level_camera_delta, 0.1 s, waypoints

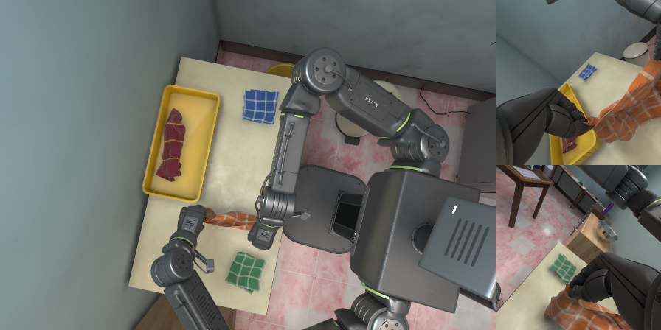R 47 787 -132, 0 100 0, -30 0 -95, 0, tips 12 32 106, 18 43 106, 3 41 106, -10 38 102, -23 39 92. L -131 785 -84, 0 100 0, -22 0 -97, 0, tips 11 -33 105, 18 -40 105, 3 -40 106, -10 -38 102, -23 -40 92. Base. Camera 995, 0 100 8, 100 0 0

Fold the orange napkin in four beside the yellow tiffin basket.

R502461489500500500501t504534483i498481491m501492495r500501500l500501500 L498463490500501500501t506469484i498516492m501510495r500500500l500500500 B500500500
